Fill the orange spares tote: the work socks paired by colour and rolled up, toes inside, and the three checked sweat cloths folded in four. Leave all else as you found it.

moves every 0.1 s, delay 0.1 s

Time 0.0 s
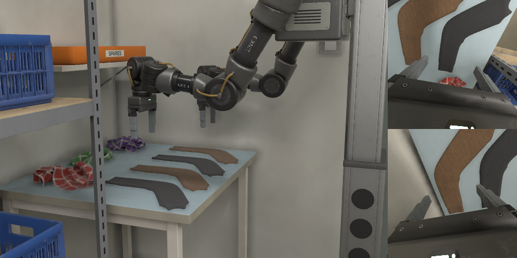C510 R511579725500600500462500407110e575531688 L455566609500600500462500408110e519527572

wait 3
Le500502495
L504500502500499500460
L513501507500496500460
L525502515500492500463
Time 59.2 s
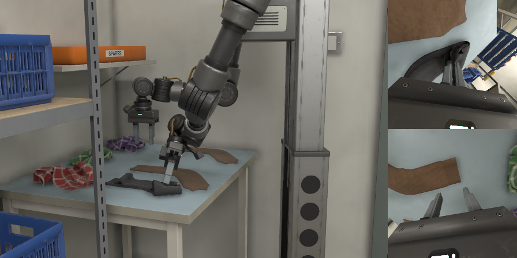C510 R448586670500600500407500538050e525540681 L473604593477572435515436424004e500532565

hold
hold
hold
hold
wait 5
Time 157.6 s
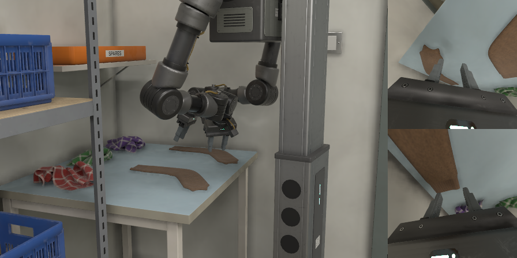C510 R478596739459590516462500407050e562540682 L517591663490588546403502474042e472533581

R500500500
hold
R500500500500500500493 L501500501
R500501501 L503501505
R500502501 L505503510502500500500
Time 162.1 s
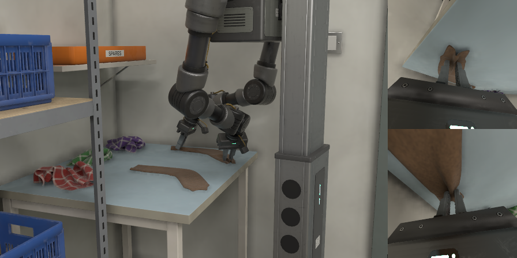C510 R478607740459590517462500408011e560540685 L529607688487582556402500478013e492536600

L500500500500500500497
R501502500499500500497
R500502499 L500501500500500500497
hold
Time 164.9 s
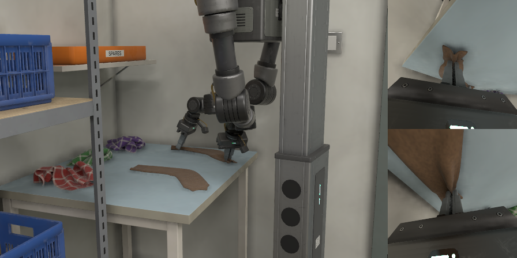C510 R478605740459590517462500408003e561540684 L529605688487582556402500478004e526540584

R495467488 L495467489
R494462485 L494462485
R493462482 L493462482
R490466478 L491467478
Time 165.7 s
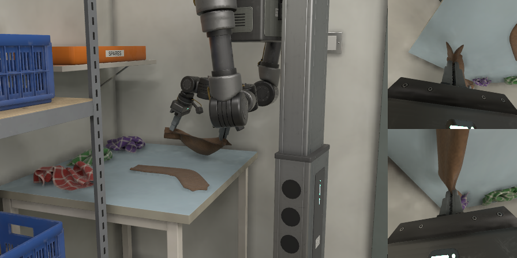C510 R471581723460590517462500408003e565540687 L522581670487582556402500478004e520541568

R486491461 L486491462
R487498460 L486498460
R486499459 L486500459
R487499458 L487500458
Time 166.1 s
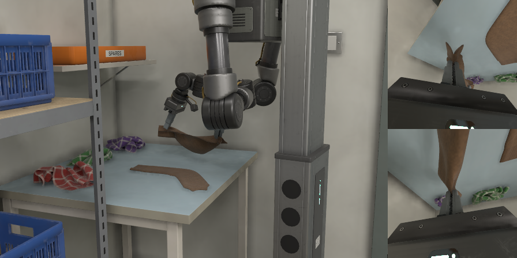C510 R466579707460590517462501408003e563540694 L517578655487582556402500478004e514539554

R487499458 L487499459
R487499459 L487499459
R487499459 L486500459
R488499465 L488500464
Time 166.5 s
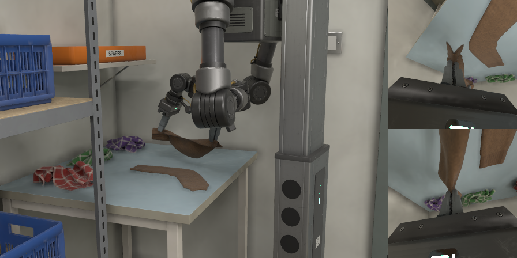C510 R461578691460590517462501408003e555538697 L511578639487582556403500478004e506534537

R491499472 L491500472
R494499481 L495499482
R498500489 L497500489
R499500495
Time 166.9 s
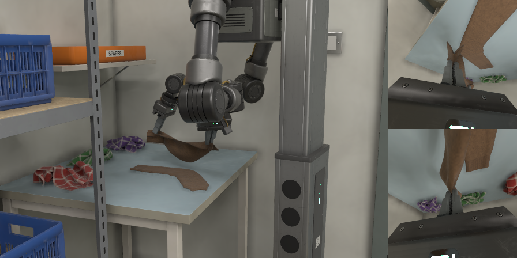C510 R458578683460590517462501408003e551537696 L509578631487582556403500478004e501530529

L500500499
hold
hold
hold
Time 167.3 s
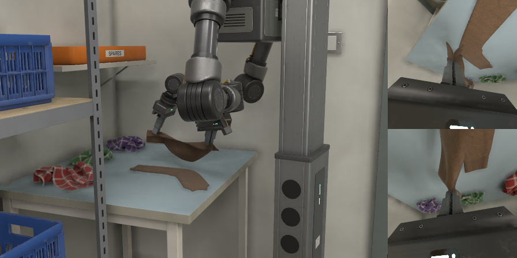C510 R458578682460590517462500408003e550537695 L509578630487582556403500478004e500529528

L500500500
hold
hold
hold
hold
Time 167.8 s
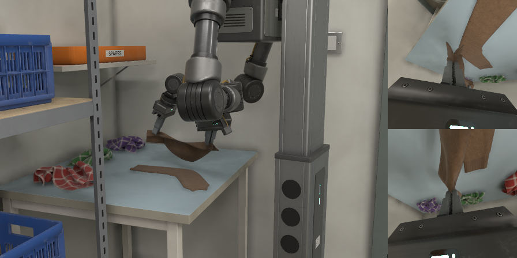C510 R458578682460590517462500408003e550537695 L509578630487582556403500478004e500529527

Re502499509
Re503499516
Re504498518
Re503499514
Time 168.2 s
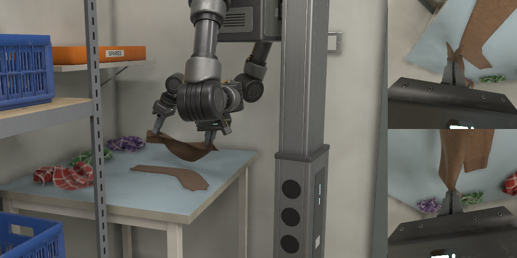C510 R458578682460590517462501408003e550536698 L509578630487582556403500478004e500529527

Re502498513
Re501498512
Re500497511
R500500500e499497510
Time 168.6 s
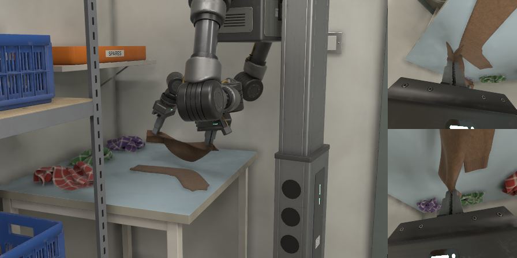C510 R458578682460590517462501408003e550535705 L509578630487582556403500478004e500529527

Re497497509
Re495497508
R500502497 L500502497
R501505492 L501505491
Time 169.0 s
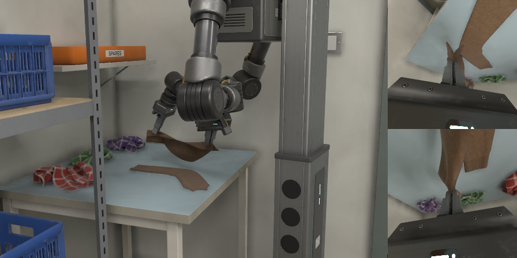C510 R458578682459590517462500408003e549534708 L509578630487582556403500478004e500529527

R502510484 L502510484
R503513478 L502514478
R500516476 L500516476
R496516476 L496516475
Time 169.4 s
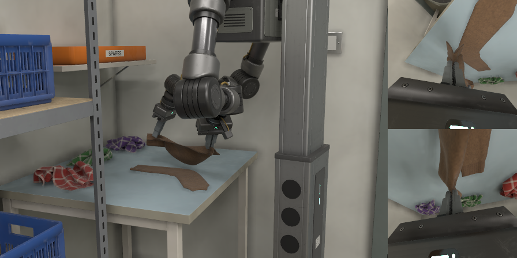C510 R458582676460590517462500408003e546533708 L509582624487582556403500478004e497524521

R490515478 L490515477
R485514479e479494487 L485515479
R483516480 L483516481
R483518482 L483518482
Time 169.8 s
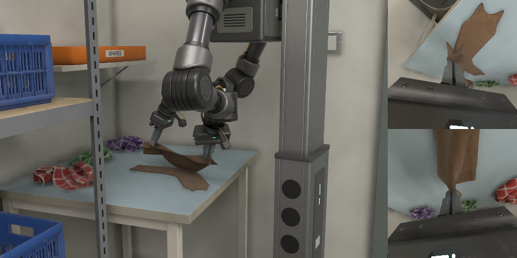C510 R454588667460590517462501408003e538531702 L505588615487582556403500478004e489519516

R485520484 L484520484
R486521486 L485522486
R488524487 L487524488
R490526489 L490526490
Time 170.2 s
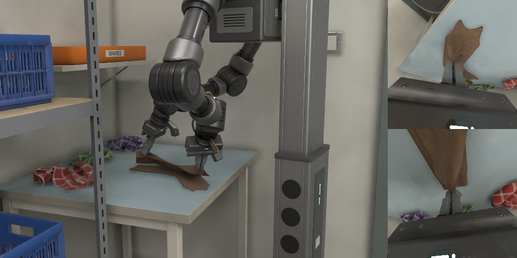C510 R448597661460590517462501408003e531528694 L499596609487582556403500478004e484516514

R493524493 L493524493
R497518497 L496519497
R499512500 L499513499
R500508500e496497498 L501508500
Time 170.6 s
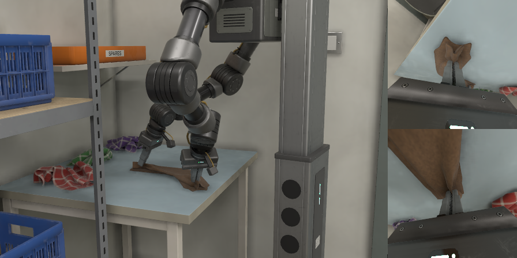C510 R446605659460590517462501408003e528527689 L496605606487582556403500478004e484517516

R500504500e496497501 L501504501
hold
hold
hold
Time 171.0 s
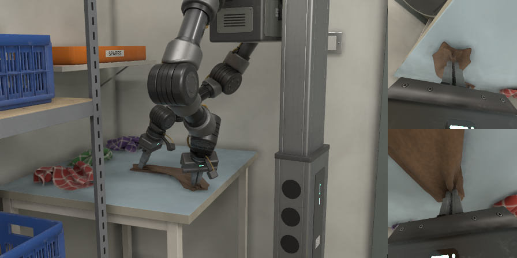C510 R445607659459590517462500408003e527526689 L496606606487582556403500478004e484517516

hold
R500502500 L500501500
hold
R500502500
L500501500
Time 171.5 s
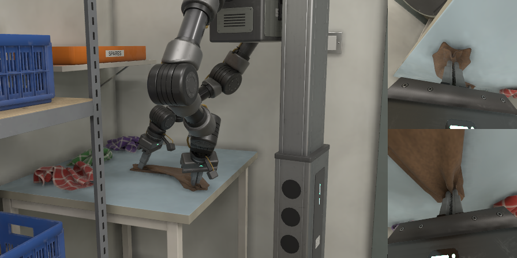C510 R446607659460590517462500408003e527526689 L496607606487582556403500478004e484517516

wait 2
R500502500500500500539 L500501500500500500540
L500501500500500500540
L500501500499500500540
L500501500499500500528
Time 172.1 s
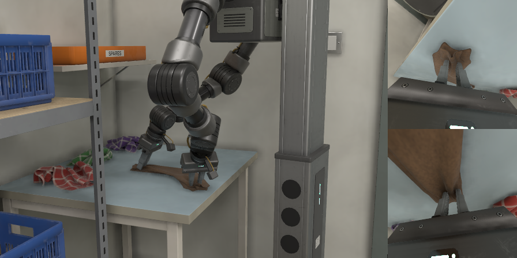C510 R445607658459590517462500408032e527526689 L496607606487582556403500478032e484517516

hold
hold
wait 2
R501498502 L500497500
R501494502 L500493500
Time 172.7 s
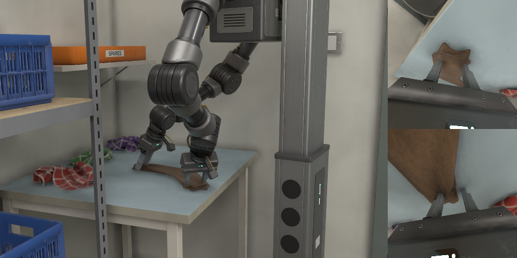C510 R445607658459590517462500408042e527526689 L496607606487582556403500478045e484517516

R501488503 L500488500
R500484502 L500484500
R500484501 L500485501
R500488501 L500488501
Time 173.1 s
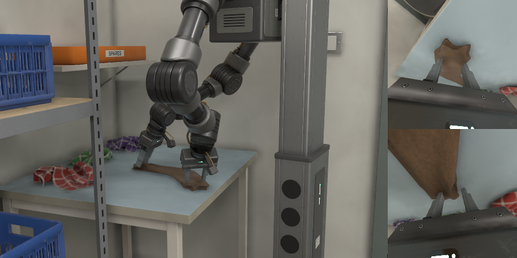C510 R446602659459590517462500408042e528527692 L496602606487582556403500478046e483515514

R500493500 L500493500
R500496500 L500495500
hold
hold
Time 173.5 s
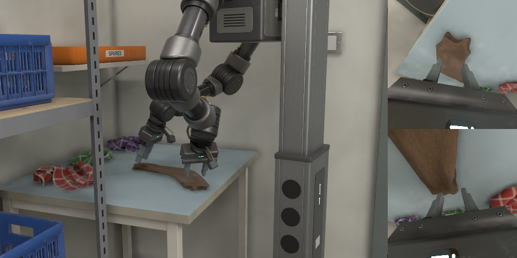C510 R446599659460590517462500408042e529527693 L496599606487582556403500478046e483514514

hold
R503498504499500499500 L500500499499497499504
R506496507 L500499497498493497500
R509494512499500498500 L501498496497488496500e505502501
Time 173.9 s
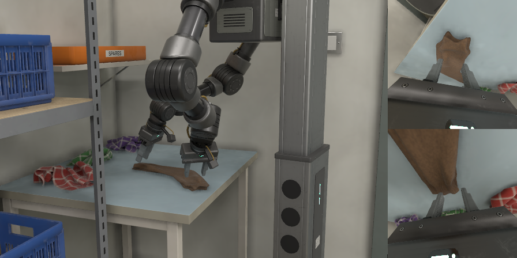C510 R447599660460590516462500408042e530528694 L496599606486583554404501474050e484515513

R512493515499500497500 L501498495496485495500e509504501
R513491517499500497500 L502498494495482494500e512505501
R514492518499500496500 L501498493495482494500
R513491517498500496500 L501497494495482494500
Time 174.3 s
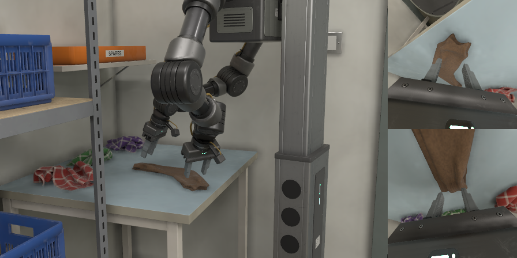C510 R452596667464592515462500407042e536530699 L497598604482587546412506453050e488516514

R514492517498500496500 L501498493495482494500
R514492517499500497500 L501498493495482494500
R514492517499500497500 L502498493495482494500
R513492516499500497500 L502498494495482494500
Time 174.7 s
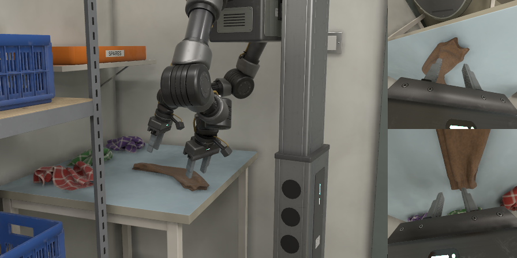C510 R457592673468594513462500407042e543533701 L497597601479591535427509433050e493518515

R514493517499500496500 L502498494495482494500
R515494518499500497500 L501499496496482496500
R518496519499500497500 L500501498497481497500
R519497520499500497500 L501502499499481497500
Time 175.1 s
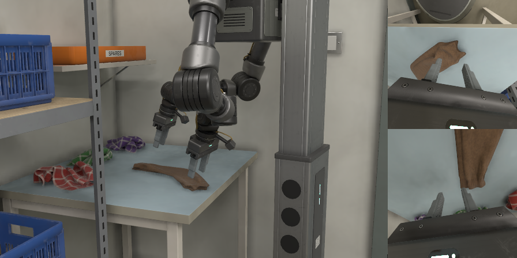C510 R463590680472595511462500407042e550536701 L498597599478594525446509416050e500522517

R519497520499501497500 L500502500499481498500
R519497519499500497500 L500502500499481498500e520512514
R518497519499500497500 L500502500499481497500
R518498519499500497500 L500501499499481497500
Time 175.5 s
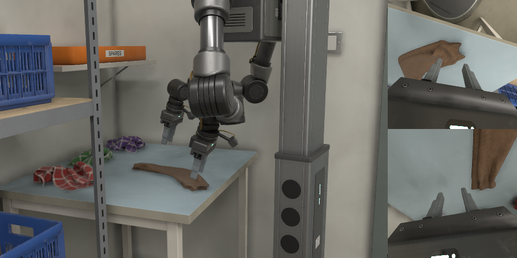C510 R469589687476596510462500407042e556538699 L498597599476595518467510406050e507525521

R518497519499500497500 L500501499498480497500
R519497519499500497500 L500502500498481498500e530511521
R519497520499500497500 L501502500498481498500e535509522
R520498520499501497500 L501502500499481498500e539507522
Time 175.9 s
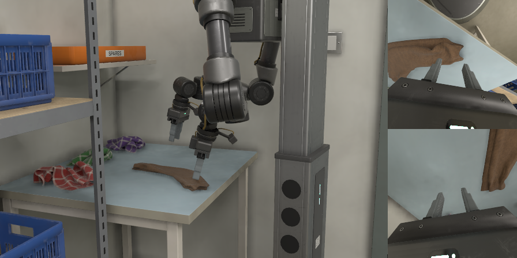C510 R478587695480598508463500407042e564540693 L498598599476597509496509400050e519530529

R518497519499501497500 L501502500499481498500e539506524
R515498516 L501502499499484498500e532505522
R511498511500500498500 L501501499499488498500e524503518
R508499508 L500501500499493499500e517501513
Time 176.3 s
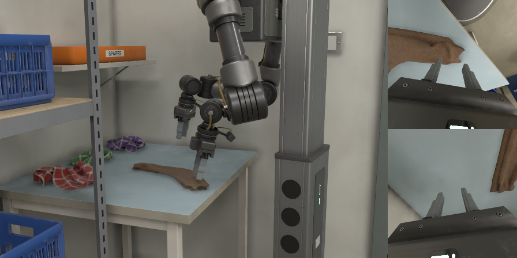C510 R484587702483598507462500408042e567541688 L498598599478597503518508402050e531532537

R504499504500500499500 L500500500499496500500e514500509
R502500502 L500500499500498500500e508500504
L500500500e504500502
hold
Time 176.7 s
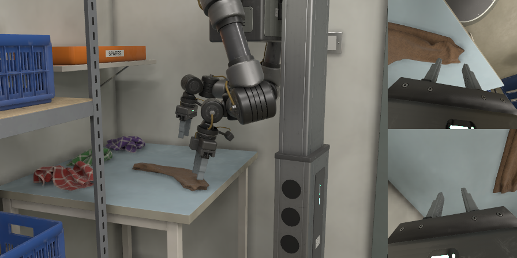C510 R485586703484598507462500408042e567541687 L498598599478598502522507403050e535531539

hold
hold
L500503501501500498500e498499496
L500507501501499495500e498497492
L500510501502498492500e502494489
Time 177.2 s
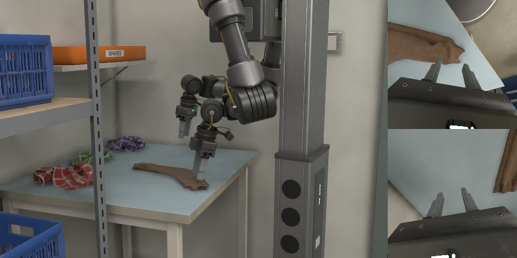C510 R485586703484598507462500408042e567541687 L498599599479598503522507403050e535531539

L500511503503498490500e517491492
L501512502503498489500e534490503
L501513501503498490500
L502513499502499492500
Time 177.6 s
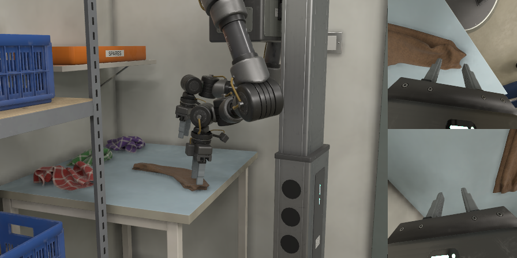C510 R485586703484598507462500408042e567541687 L498604600493600505526507404050e545528540

L503511499
L502508500
L500506500
hold
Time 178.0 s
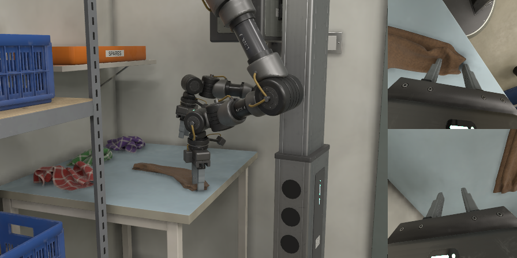C510 R485586703484598507462500408042e567541687 L499608600498600506527507404050e553527547

hold
hold
hold
L500501500500500500497
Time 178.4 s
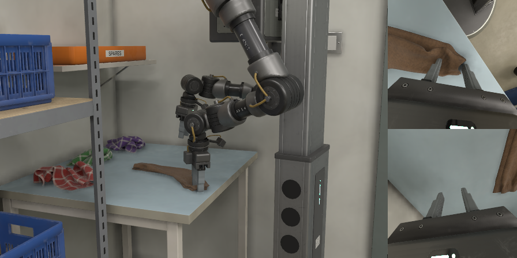C510 R485586703484598507462500408042e567541687 L499608600498600507527507404050e553527547

hold
L500501500500500500497
L500501500500500500497
hold
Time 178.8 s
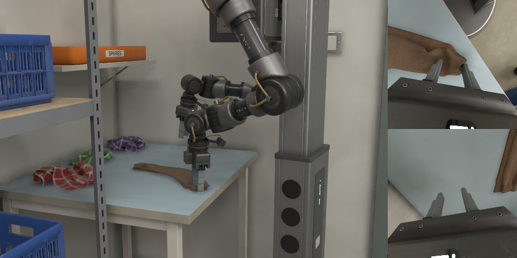C510 R485586703484598507462500408042e567541687 L499608600498600507527507404044e553527547

L500501500500500500497
hold
L500501499499500500497
hold
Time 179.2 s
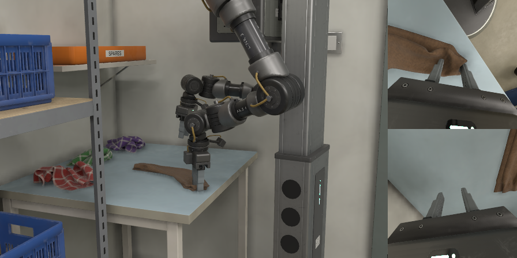C510 R485586703484598507462500408042e567541687 L499608600498600507527508404039e553527547

L500501499499500500497
hold
L500501500500500499497
hold
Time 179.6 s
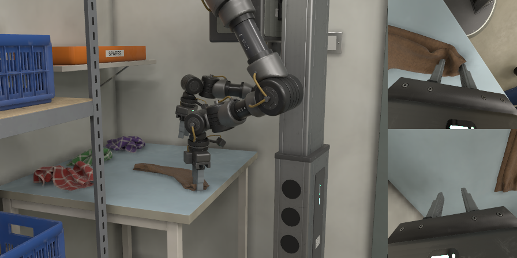C510 R485586703484598507462500408042e567541687 L499608600498600507527507404033e553527547

L500501499500500500497
hold
L500501499500500500497
hold
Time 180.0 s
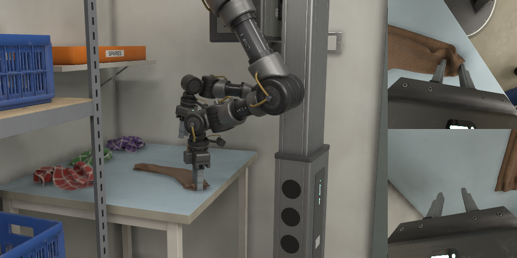C510 R485586703484598507462500408042e567541687 L499608600498600507527508404028e554527548

L500501500499500500497
L500501499499500500500
L500501499499500500497
hold
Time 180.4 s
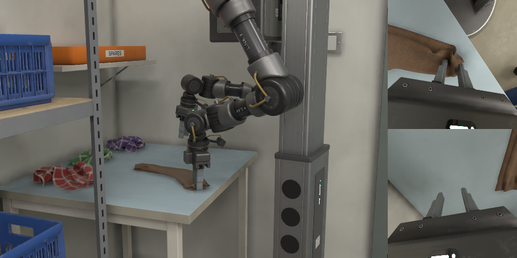C510 R485586703484598507462500408042e567541687 L498608600498600507527507404023e553527547

L500502500500500500497
hold
L500501499500500499497
L500501499
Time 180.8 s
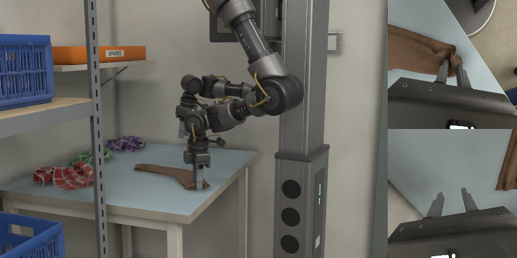C510 R485586703484598507462500408042e567541687 L499608600498600507527507404020e553527547

L500502499500500500497
hold
L501502499499500500497
hold
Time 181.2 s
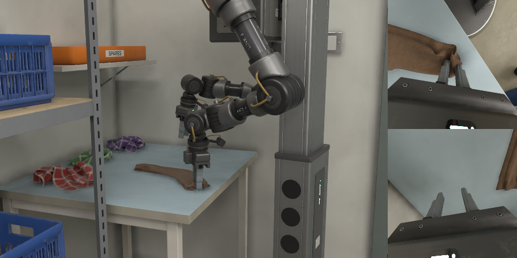C510 R485586703484598507462500408042e567541687 L498608600498600507527508404013e553527547

L500502499499500500497
hold
L500502499500500500497
hold
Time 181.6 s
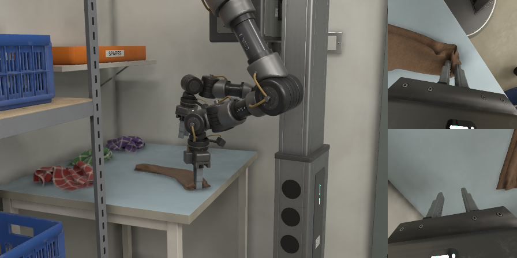C510 R485586703484598507462500408042e567541687 L499608600498600507527507404011e553527547

L500502499500500499497
hold
L500502500
hold
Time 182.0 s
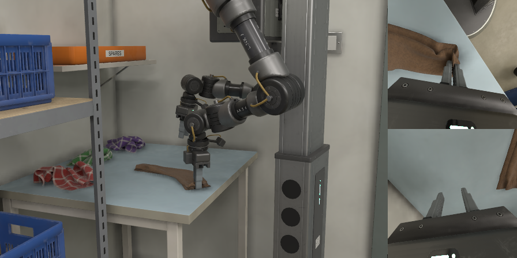C510 R485586703484598507462500408042e567541687 L499608600498600507527507404005e554527548

hold
L499499502498501500504
L499496504496501499500
L498491507493500498500
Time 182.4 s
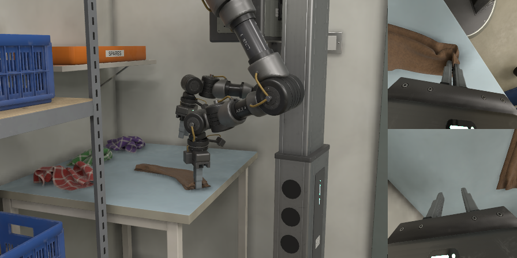C510 R485586703484598507462500408042e567541687 L498608600498600506527506404005e548529544

L498487508491500497500
L498485507490500496500
L498486505490500496500
L500487505491500497500
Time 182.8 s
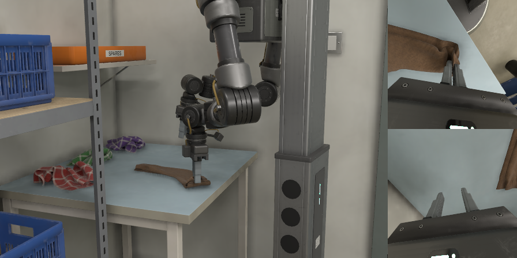C510 R485586703484598507462500408042e567541687 L497603603501600494527494404005e513534537

L500490504493500498500
L501493503496500498500
L500496502497500499500
hold
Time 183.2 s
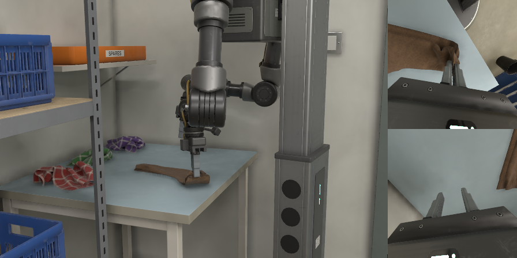C510 R485586703484598507462500408042e567541687 L497600604504599486527485405005e504535540

hold
hold
hold
L500500503498500499500
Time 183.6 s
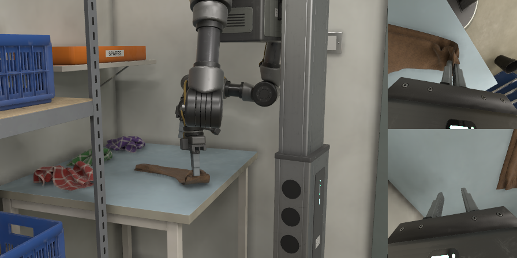C510 R485586703484598507462500408042e567541687 L497599604504599485526484405005e503535540

L499500505496500498500
L497500509492500498500
L496499512490500497500
L496499514489500497500
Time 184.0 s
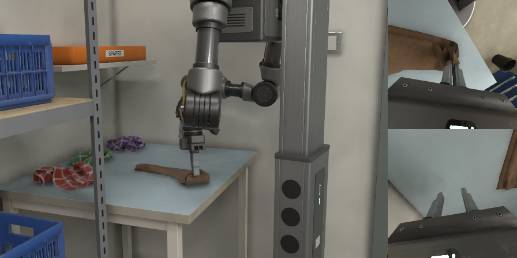C510 R485586703484598507462500408042e567541687 L497600607506597478526477406005e499537547

L497500514489500496500
L497503512490500497500
L497506511492500498500
L497508511493500498500
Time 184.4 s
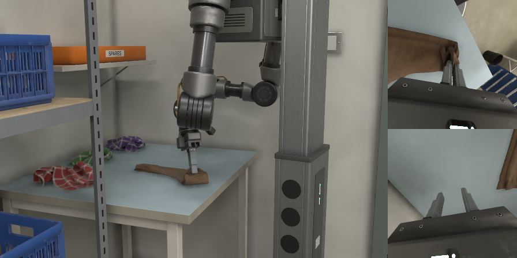C510 R485586703484598507462500408042e567541687 L495600612510593464525463411005e497539559

L497508512494500498500
L497507510494500498500
L498505507496500499500
L499504504497500500500
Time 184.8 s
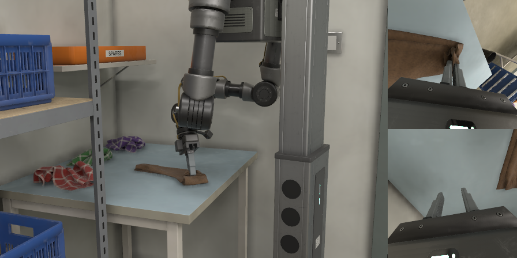C510 R485586703484598507462500408042e567541687 L494603616512589456524455414005e497540568

L500502502
L500501501
hold
hold
